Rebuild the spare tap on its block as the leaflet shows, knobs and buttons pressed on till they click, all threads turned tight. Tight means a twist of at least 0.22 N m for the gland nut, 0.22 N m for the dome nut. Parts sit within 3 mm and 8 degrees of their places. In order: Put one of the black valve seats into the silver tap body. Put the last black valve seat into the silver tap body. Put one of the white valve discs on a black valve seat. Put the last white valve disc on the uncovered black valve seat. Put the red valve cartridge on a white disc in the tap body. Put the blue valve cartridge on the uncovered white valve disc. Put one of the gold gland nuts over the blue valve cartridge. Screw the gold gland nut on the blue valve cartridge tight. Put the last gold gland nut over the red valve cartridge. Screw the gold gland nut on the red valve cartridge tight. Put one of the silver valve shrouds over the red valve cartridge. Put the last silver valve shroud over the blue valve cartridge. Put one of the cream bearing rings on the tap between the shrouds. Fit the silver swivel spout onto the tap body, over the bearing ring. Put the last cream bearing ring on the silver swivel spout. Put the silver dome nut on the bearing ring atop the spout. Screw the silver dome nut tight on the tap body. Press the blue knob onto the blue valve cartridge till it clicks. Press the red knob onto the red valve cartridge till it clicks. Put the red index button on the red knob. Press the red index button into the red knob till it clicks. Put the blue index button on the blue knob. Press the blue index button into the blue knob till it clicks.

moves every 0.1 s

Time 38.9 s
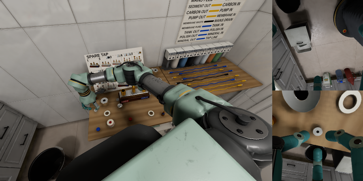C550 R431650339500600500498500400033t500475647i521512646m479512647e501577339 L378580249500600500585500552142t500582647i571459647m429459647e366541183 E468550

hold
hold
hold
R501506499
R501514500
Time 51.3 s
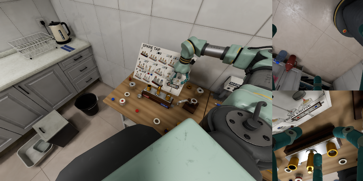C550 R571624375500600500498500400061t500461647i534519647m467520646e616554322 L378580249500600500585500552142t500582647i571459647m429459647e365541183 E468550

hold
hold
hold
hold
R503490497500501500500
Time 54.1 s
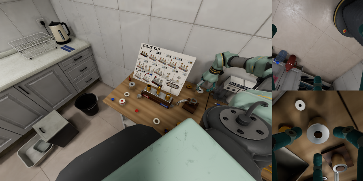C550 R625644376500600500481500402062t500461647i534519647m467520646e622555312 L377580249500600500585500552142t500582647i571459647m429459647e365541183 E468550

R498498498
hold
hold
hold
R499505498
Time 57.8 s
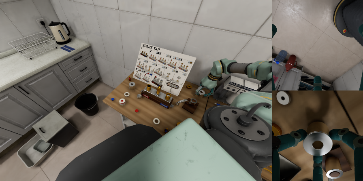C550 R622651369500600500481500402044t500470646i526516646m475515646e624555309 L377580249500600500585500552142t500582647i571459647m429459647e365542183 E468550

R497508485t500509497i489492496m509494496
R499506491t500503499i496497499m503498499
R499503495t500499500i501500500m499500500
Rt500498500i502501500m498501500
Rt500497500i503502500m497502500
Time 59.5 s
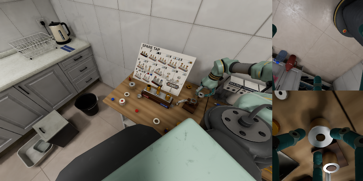C550 R621647368500600500481500402045t500470647i527515647m473516646e626554306 L377580249500600500585500552142t500582647i571459647m429459647e365542183 E468550

R490487534501533501500t500505500i495497500m505497500
R494496534502548502500t500505500i495497500m504498500
R499500532502556501500t500503500m504498500
R508501528503560501500t500504499i495497498m504498499
R515501524503561500500t500501500i499499500m502499500
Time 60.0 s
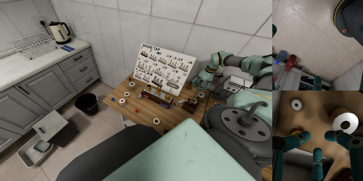C550 R619644381499600502431501427029t500478647i519511647m480512646e620556315 L377580249500600500585500552142t500582647i571459647m429459647e365542183 E468550

R522501519503562500500
R525501516503560499500
R528504513503555499500
R527507512503547499500
R524511509502532499500
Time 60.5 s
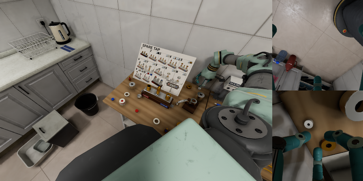C550 R629646388502600505400503495028t500478647i519511647m481511646e615559321 L377580249500600500585500552142t500582647i571459647m429459647e365542183 E468550

R517513506
R510511503
R505506500
hold
hold
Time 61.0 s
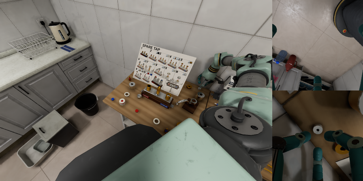C550 R633650390504600505401503510028t500478647i519511647m481511646e612562325 L377580249500600500585500552142t500582647i571459647m429459647e365542183 E468550

hold
R500498499
hold
hold
R500506499
R500513498
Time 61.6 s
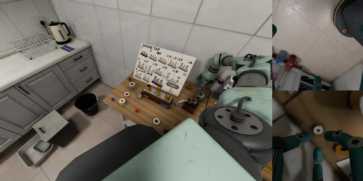C550 R633651390504600506401503510028t500478647i519511647m481511646e611562325 L377580249500600500585500552142t500582647i571459647m429459647e365542183 E468550

R500520498
R500522498
R500520499
R500517499
hold
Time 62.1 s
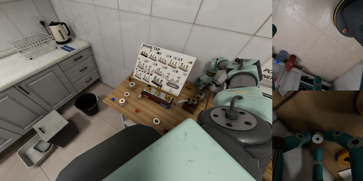C550 R634659390504600505401503510028t500478647i519511647m481511646e608568328 L377580249500600500585500552142t500582647i571459647m429459647e365542183 E468550

hold
R500501499
Rt500504500i495498500m503498500
Rt500505500i495497500m504498500
Rt500505500i495497500m504498500
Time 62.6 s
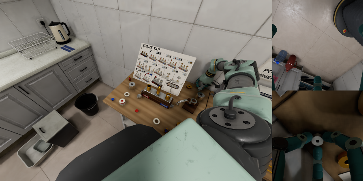C550 R634660390504600506401503510021t500482647i516509647m483510646e607569328 L377580249500600500585500552142t500582647i571459647m429459647e365542183 E468550

Rt500505500i495497499m504498500
Rt500503500i497498499m504497500
Rt500502499m501499499
Rt500505497i493496496m505497497
hold
hold
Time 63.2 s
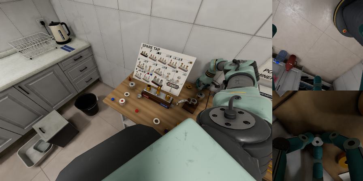C550 R634660390504600506401503510017t500484646i514508647m485509646e607569328 L377580249500600500585500552142t500582647i571459647m429459647e365542183 E468550

Ri495496497
hold
hold
R498489497
R495479495
R486471487
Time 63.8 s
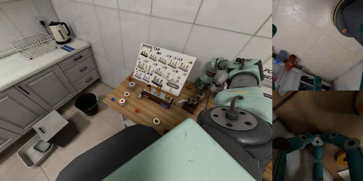C550 R633657389504600506401503510017t500484646i514508646m485509646e608567327 L377580249500600500585500552142t500582647i571459647m429459647e365542183 E468550

R475468479
R464468469
R456468463
R450468459e531482457 Le499500502
R446469457
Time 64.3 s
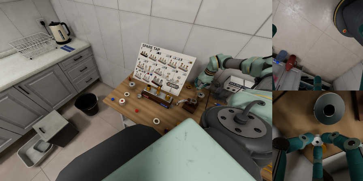C550 R619646378504600506401504510017t500484646i514508646m485509646e621555313 L377580249500600500585500552142t500582647i571459647m429459647e365542183 E468550

R444471458
R443472459
R441472465
R438471472
R436471485
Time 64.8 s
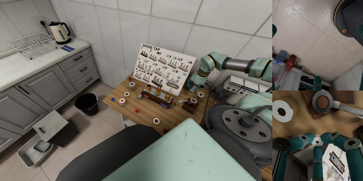C550 R597635365504600506401504510017t500484646i514508646m485509646e627552303 L377580249500600500585500552142t500582647i571459647m429459647e365542183 E468550

R436472500
R440475517
R444478530
R452484536
R459489536
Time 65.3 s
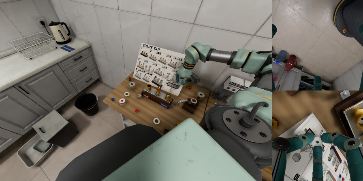C550 R575627372504600506401504510017t500484646i514508646m485509646e620554316 L377580249500600500585500552142t500582647i571459647m429459647e365542183 E468550

R468497529
R477503521
R486506512
R493504506
hold
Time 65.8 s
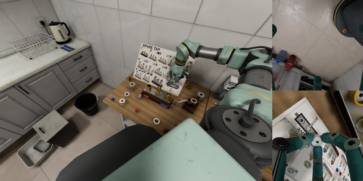C550 R568628379504600505401503510017t500484646i514508646m485509646e613556325 L378580249500600500585500552142t500582647i571459647m429459647e365542183 E468550

hold
Ri495497498m505496497
hold
hold
hold
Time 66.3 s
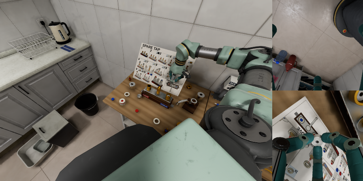C550 R567628380504600506401503510017t500484646i514508647m485509646e612556325 L377580249500600500585500552142t500582647i571459647m429459647e365542183 E468550

R501499499
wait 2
B501501498
B505505491
B511513479
B519521466
B526528454
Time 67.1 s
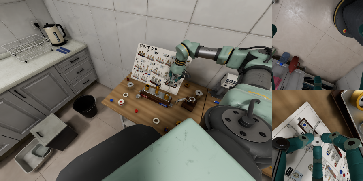C550 R566629380503600506401503510017t500484646i514508647m485509646e610556326 L377579249499600500585500552142t500582647i571459647m429459647e363542183 E468550

B533533444
B538538434
Ri496496498m505498498 B542542427
B545546421
B548547418
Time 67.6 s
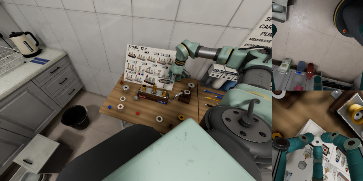C550 R567628380504600506401503510017t500484646i514508647m485509646e612556326 L377580249500600500585500552142t500582647i571459647m429459647e365542184 E468550

B549548417
B548547418
B546545421
B543542426
B538538434
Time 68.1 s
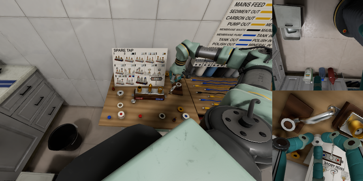C550 R568628380504600506401504510017t500484646i514508647m486509646e613556325 L378580249500600500585500552142t500582647i571459647m429459647e366542183 E468550

B532533443
B526527454
B519521466
B512513479
Ri494497498m504496498
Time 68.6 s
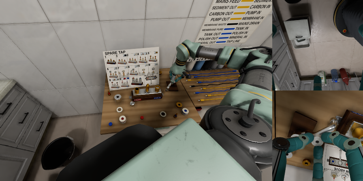C550 R568628379504600506401504510017t500484646i514508647m486509646e614556324 L378580249500600500585500552142t500582647i571459647m429459647e367541182 E468550

hold
hold
hold
hold
hold
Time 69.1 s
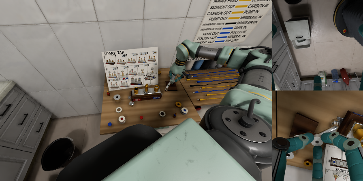C550 R567628380504600506401503510017t500484646i514508647m485509646e612556325 L377579249500600500585500552142t500582647i571459647m429459647e364542183 E468550

hold
hold
hold
hold
hold
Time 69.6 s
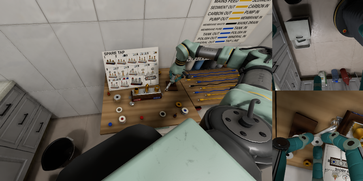C550 R568628380504600506401503510017t500484646i514508647m485509646e612556325 L377580249500600500585500552142t500582647i571459647m429459647e365542183 E468550

hold
hold
R493493498500498500500
R485488496500495500500
R470485494500490500500
R457485491500486500500
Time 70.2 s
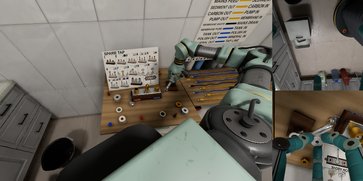C550 R564626379504600506400503506017t500484646i514508647m485509646e611556326 L377580249500600500585500552142t500582647i571459647m429459647e365542183 E468550

R443487489500483500500i495496497m505498498
R435489488500481500500
R429491487500479500500
R428493486500479500500
R427494486500478500500
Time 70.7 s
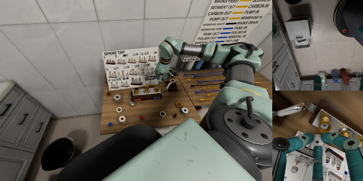C550 R540622375502600506402504482017t500484646i514508647m485509646e600557336 L378580249500600500585500552142t500582647i571459647m429459647e365542183 E468550

R427496486500479501500e448500532
R428499486500479501500e445502530
R430503487500480501500e445502527
R438507488500481500500
R447512490501484500500
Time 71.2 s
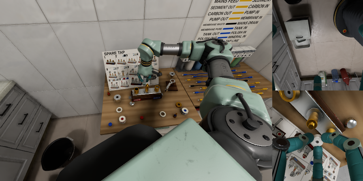C550 R513623371500600506410503456017t500484646i514508647m485509646e581558347 L378580249500600500585500552142t500582647i571459647m429459647e365542183 E468550

R462516492501487500500
R475518494500490501500
R487514496500493501500
hold
hold
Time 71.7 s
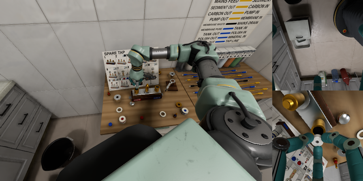C550 R503629368499600507417503444017t500484646i514508647m485509646e572561350 L378580249500600500585500552142t500582647i571459647m429459647e366542182 E468550

hold
hold
R501502500
R501505500
R501512500
R501517499
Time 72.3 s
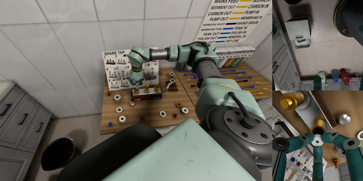C550 R502630369499600507417503444017t500484646i514508647m485509646e572562350 L378580249500600500585500552142t500582647i571459647m429459647e366542183 E468550

R501517499
R501512499
R501507499m505496497
hold
R501500499
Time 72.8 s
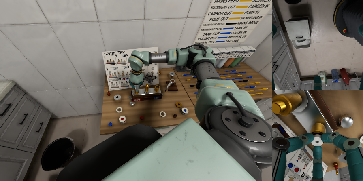C550 R502636369499600507417503444017t500483646i514508647m485509646e571565350 L378580249500600500585500552142t500582647i571459647m429459647e366542183 E468550

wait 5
R502499500
hold
hold
R501499499
Rm504497498
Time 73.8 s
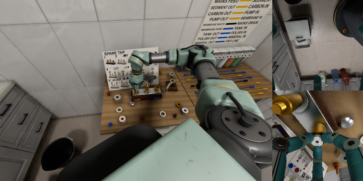C550 R503636369499600507417503444017t500483646i514508647m485509646e572565350 L378580249500600500585500552142t500582647i571459647m429459647e366542183 E468550

hold
Rt500503499i497497498m503498499
Rt500501500i499499500m501499500
Rt500499500i501500500m500501500
Rt500498500i502501500m499501500
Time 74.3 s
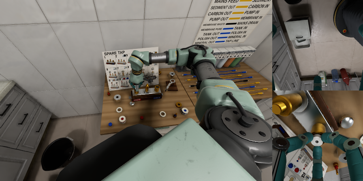C550 R503636369499600507417503444019t500482647i514508647m484509646e571565350 L378580249500600500585500552142t500582647i571459647m429459647e366542183 E468550

Rt500497499i503502500m497502499
Rt500496500i504503500m496502500
Ri505503500m498501500
Rt500498500i505503500
Ri503501500m499500500
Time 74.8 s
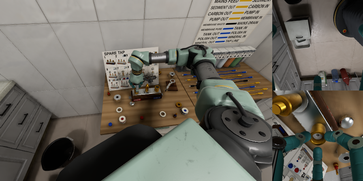C550 R503636369499600507417503444028t500478647i520511646m481511646e571565350 L378580249500600500585500552142t500582647i571459647m429459647e366542183 E468550

Rt500499500
Rm499501501
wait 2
R496491500
R489485501t500504500i496498500m504497500
R473484503499500500500t500505500
R456490504498500500500t500502500i498499500m502499500
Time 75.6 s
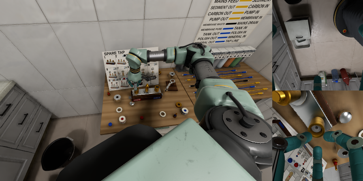C550 R498632369499600506417503444023t500481647i518510647m483510647e569564351 L378580249500600500585500552142t500582647i571459647m429459647e365542183 E468550

R442498505t500504499i495498498m505497498
R432504506498500499500t500501500i498499500m501500500
R429508506498500499500t500503499i496498499m504497498
R428511506498500500500t500499501i500500501m499500501
R430513506498500500500t500499500
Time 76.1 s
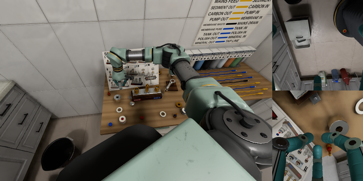C550 R473635372500600503417502444018t500483646i515508646m486508646e544566353 L378580249500600500585500552142t500582647i571459647m429459647e366542182 E468550

R432514506498500501500
R439515505m499501500
R447516504499500500500
R460516503499500500500
R473516502
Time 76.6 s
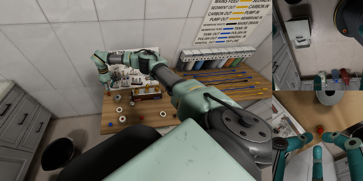C550 R451641374501600500417501444020t500482646i515509647m484509647e518570348 L378580249500600500585500552142t500582647i571459647m429459647e366542182 E468550

R485511501
hold
hold
hold
hold
hold
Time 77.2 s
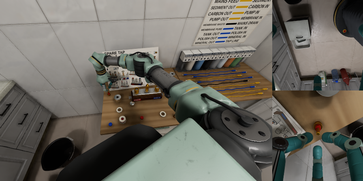C550 R448644374500600500417500444020t500482646i515509647m484509647e512572346 L378580249500600500585500552142t500582647i571459647m429459647e366542183 E468550

R502506499
R502514499
R502521499
R502523499
R501520499
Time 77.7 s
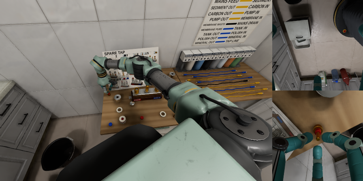C550 R448650374500600500417500444020t500482646i515509647m484509647e511575344 L378580249500600500585500552142t500582647i571459647m429459647e366542182 E468550

R501517499
R501511499
hold
hold
Rt500504500i496498500m504498500
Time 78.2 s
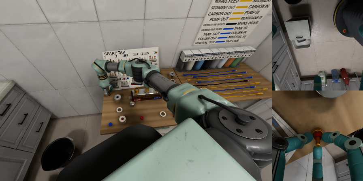C550 R448654374500600500417500444020t500482646i515509647m484509647e510578343 L378580249500600500585500552142t500582647i571459647m429459647e366542183 E468550

hold
Rt500504500i495497500m504498500
Rt500504500i495497500m505497500
Rt500504500i495497500
Rt500504500i495497500m505497500
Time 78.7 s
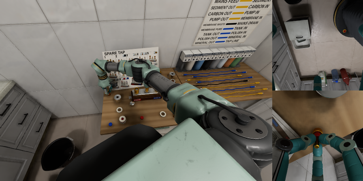C550 R448654374500600500417500444006t500488647i509505647m490506647e510578343 L378580249500600500585500552142t500582647i571459647m429459647e366542183 E468550

Rt500505500i499499499m505497499
Rt500501500i497498499m502499499
Rt500504497i493496495m506497496
Rt500506496i489494494m508495495
Ri490494494
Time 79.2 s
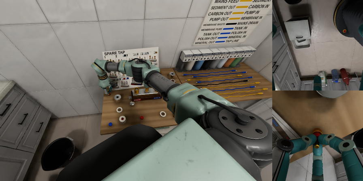C550 R448654374500600500417500444003t500489646i508505647m492505647e510578343 L378580249500600500585500552142t500582647i571459647m429459647e366542182 E468550

Ri491495495m507496496
Ri492495495
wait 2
R503490499
R505482499
R516472498
R529467497
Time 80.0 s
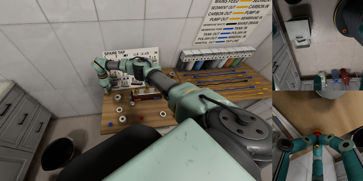C550 R449650374500600500417500444003t500489646i508505647m492505647e512576345 L378580249500600500585500552142t500582647i571459647m429459647e366542182 E468550

R543463495
R554463494
R560463493t500507497i491494495m508495495
R564465493t500508496i490493494m509495494
R565465493m510494494
